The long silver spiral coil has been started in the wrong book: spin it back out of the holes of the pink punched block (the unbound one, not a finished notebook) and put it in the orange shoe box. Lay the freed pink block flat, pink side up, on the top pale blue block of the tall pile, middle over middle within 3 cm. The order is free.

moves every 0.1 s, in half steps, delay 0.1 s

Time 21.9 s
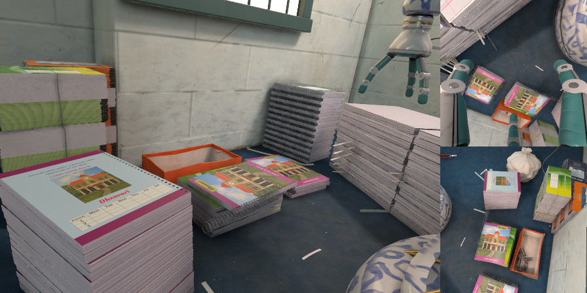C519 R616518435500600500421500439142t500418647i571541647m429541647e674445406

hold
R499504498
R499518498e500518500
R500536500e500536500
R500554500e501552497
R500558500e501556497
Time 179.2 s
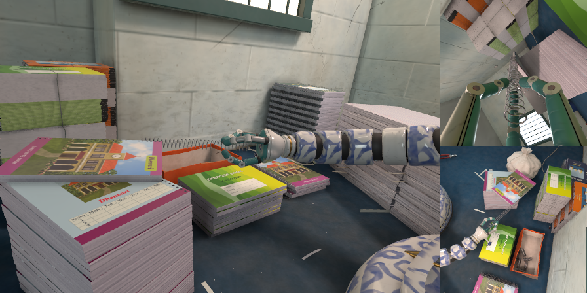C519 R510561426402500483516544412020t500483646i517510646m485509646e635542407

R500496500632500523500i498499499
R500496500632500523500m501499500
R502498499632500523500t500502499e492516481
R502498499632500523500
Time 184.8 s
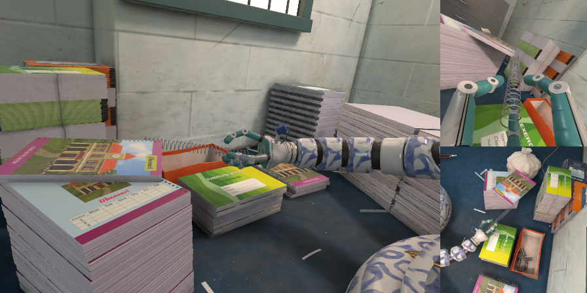C519 R512565427402500482483513598040t500472646i525514646m476514646e632549400

R502500499368500477500
R500500500368500477500
R501500502369500476500e509484520
R500500500369500476500
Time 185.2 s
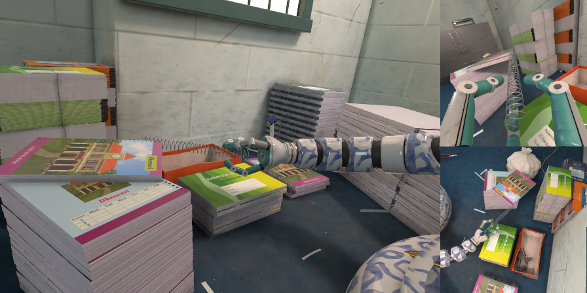C519 R512565427402500482489580559040t500472646i525514646m476514646e633546403

R499498498369500476500
R497496499369502476500e505482518
R497496499368500477500
R499498498368500477500
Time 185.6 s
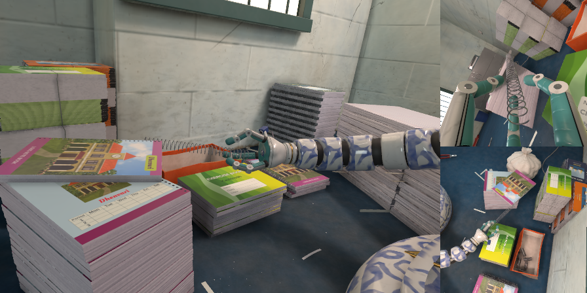C519 R512566427402500483502599487040t500472646i525514646m476514646e635544406

R499498498370500478500
R501500497375500477500
R502500499378500478500
R502500499380500478500
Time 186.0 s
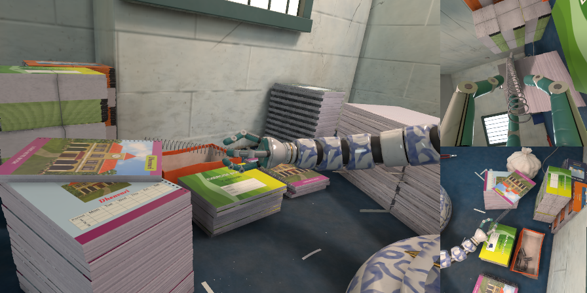C519 R512565427402500482515554417040t500472646i525514646m476514646e635541410

R500500500380500478500
R498498501380500478500
R498498501381500480500
R500498500408500483500
